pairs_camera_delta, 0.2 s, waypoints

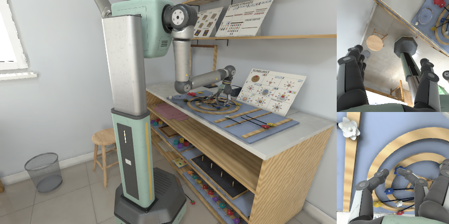R 378 -59 1254, -10 90 43, -82 -32 48, 17, tips 0 -18 145, 23 103 129, 0 17 147, -23 101 131. L -218 -598 1438, 1 92 38, 84 19 -50, 126, tips 0 76 145, 23 -74 147, 0 -74 147, -23 -74 147. Base. Camera 1308, -2 -92 -38

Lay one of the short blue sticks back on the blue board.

R: position x=-6 y=-10 z=+27 rotation rx=+0.1 ry=-19.5 rz=-8.3 grip=+1 thumb thumb_x=+0 thumb_y=+0 thumb_z=+0 index index_x=+0 index_y=+0 index_z=+0 middle middle_x=+0 middle_y=+0 middle_z=+0 ring ring_x=+0 ring_y=+2 ring_z=-2 | L: position x=+0 y=+0 z=+0 rotation rx=+0.0 ry=+0.0 rz=+0.1 | base forward=+0 left=+0 turn_left=+0.0
